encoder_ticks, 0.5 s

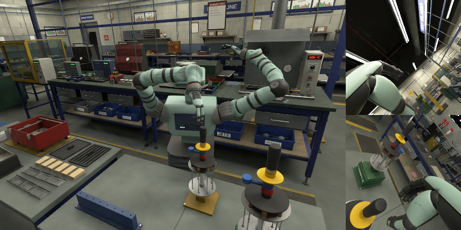R joints 149 37 -86 81 135 -97 95, 458 82 468, -1 0 -100, 98 22 -1, 41, tips 13 13 105, 20 66 105, 6 66 106. L joints 138 81 15 114 156 -49 74, -153 210 660, -38 -78 -50, 25 43 -87, 81, tips 13 10 103, 18 -89 104, 3 -90 105. Torso joints 184. Base. Camera 1229 134 812, -90 -19 -39, -19 98 -4
3739,2464,1070,2975,3581,942,3134,41,13,13,105,20,66,105,6,66,106,3614,2970,2218,3348,3823,1488,2894,81,13,10,103,18,-89,104,3,-90,105,184,0,0,2048

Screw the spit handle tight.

3691,2648,1081,3089,3567,934,3063,81,13,-11,103,20,88,105,6,90,105,3613,2970,2220,3347,3824,1487,2895,81,13,10,103,18,-89,104,3,-90,105,184,0,0,2048
